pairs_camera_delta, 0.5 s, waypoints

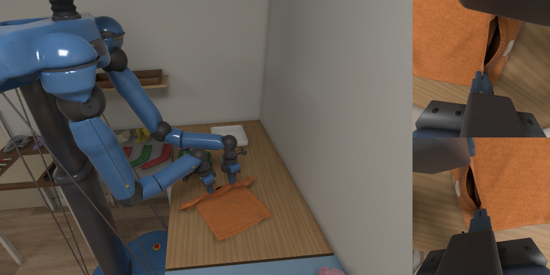R 19 252 1150, 23 77 59, 44 46 -77, 2. L 128 217 1194, 11 86 50, -44 -41 80, 2. Camera 895, -5 -85 -53

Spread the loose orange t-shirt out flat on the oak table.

R: position x=-16 y=-17 z=+27 rotation rx=+3.2 ry=+0.3 rz=-0.7 grip=-2 | L: position x=-15 y=-17 z=+27 rotation rx=-1.6 ry=-0.1 rz=+1.1 grip=-2
